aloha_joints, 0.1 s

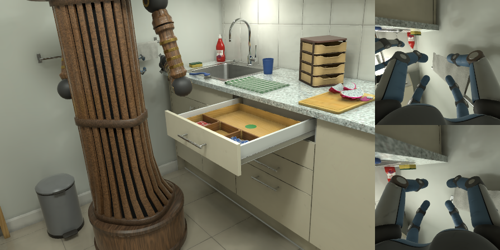R joints -58 -20 32 122 -15 -29 -17, 654 -68 1010, 93 31 -20, -7 69 72, 71, tips 0 -45 179, 45 0 179, 0 45 179, -45 0 179. L joints 2 -32 -12 131 5 -15 -55, 563 121 1028, 98 -18 -10, 5 69 -72, 72, tips 0 46 179, 46 0 179, 0 -46 179, -46 0 179. Torso joints 455. Base. Camera -1545 -884 1413, 89 29 -35, 28 -96 -8
[0.029, -0.565, -0.201, 2.288, 0.095, -0.270, -0.960, 0.37, 0.000, 0.046, 0.179, 0.046, 0.000, 0.179, 0.000, -0.046, 0.179, -0.046, 0.000, 0.179, -1.020, -0.357, 0.562, 2.137, -0.256, -0.503, -0.300, 0.36, 0.000, -0.045, 0.179, 0.045, 0.000, 0.179, 0.000, 0.045, 0.179, -0.045, 0.000, 0.179, 0.455, 0.000, 0.000, 0.000]

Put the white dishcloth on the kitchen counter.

[-0.022, -0.567, -0.165, 2.204, 0.107, -0.069, -0.975, 0.37, 0.000, 0.046, 0.179, 0.045, 0.000, 0.179, 0.000, -0.046, 0.179, -0.046, 0.000, 0.179, -0.985, -0.344, 0.531, 2.070, -0.322, -0.341, -0.272, 0.36, 0.000, -0.046, 0.179, 0.044, 0.000, 0.178, 0.000, 0.044, 0.178, -0.045, 0.000, 0.178, 0.455, 0.000, 0.000, 0.000]
